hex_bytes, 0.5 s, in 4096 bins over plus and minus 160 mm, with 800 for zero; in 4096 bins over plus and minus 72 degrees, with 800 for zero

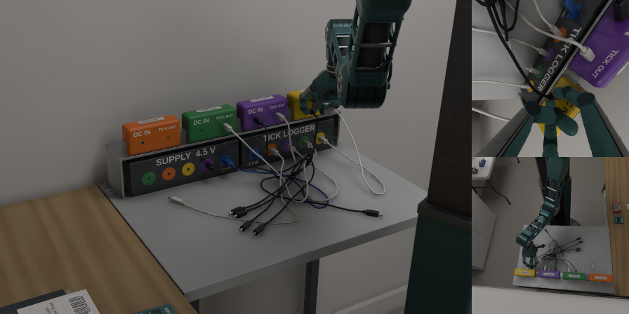R 202 603 1561, -32 78 53, -40 -62 67, 20, tips 0 30 107, 12 7 152, -11 6 152. Base. Camera 1563, 0 43 90, 100 0 0

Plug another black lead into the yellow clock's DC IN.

7FF7FB801800800800BFD8008008009588BF8776AA8D0871800800800
